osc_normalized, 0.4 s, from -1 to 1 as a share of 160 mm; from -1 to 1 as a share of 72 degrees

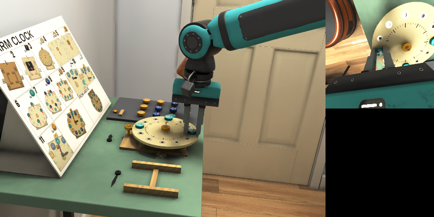R 533 -292 49, 0 0 -100, 100 -9 0, 20. Camera 602 520 439, 1 -92 -39, -100 -3 6

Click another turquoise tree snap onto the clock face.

[0.005, 0.001, 0.001, 0.003, -0.003, 0.000, 0.36]
